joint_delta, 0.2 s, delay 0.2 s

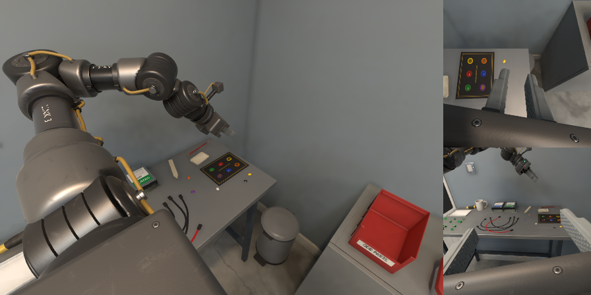R joints 57 44 -39 105 -52 43 -125, 482 -114 412, -20 98 -7, 97 21 15, 110. L joints 16 101 -8 133 -53 -15 -60, 467 480 351, 71 -3 -71, -14 -99 -10, 22. Torso joints 850. Camera 105 67 709, 50 61 -61, 78 -63 0

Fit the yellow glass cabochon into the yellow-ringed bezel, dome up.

R499501501500500501500500 L455295517380495410315500
